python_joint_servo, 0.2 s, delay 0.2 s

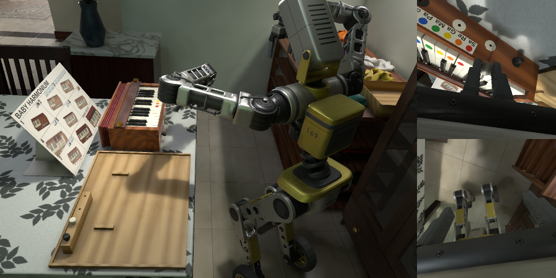R joints 141 39 -110 102 -50 97 -122, 370 -162 334, 0 0 -100, 0 -100 0, 110. L joints 101 48 -107 111 -119 98 -40, 481 298 126, 33 51 -79, -94 27 -21, 17. Torso joints 328. Base. Camera -540 835 824, 65 -46 -60, -54 -84 6
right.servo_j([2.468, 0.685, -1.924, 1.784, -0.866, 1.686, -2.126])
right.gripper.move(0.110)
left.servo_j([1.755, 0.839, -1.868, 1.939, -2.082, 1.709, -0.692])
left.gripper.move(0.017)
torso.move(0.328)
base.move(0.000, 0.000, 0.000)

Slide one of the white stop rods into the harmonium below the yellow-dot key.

right.servo_j([2.468, 0.686, -1.924, 1.784, -0.865, 1.686, -2.126])
left.servo_j([1.629, 0.578, -1.914, 1.628, -2.076, 1.572, -0.990])
left.gripper.move(0.000)
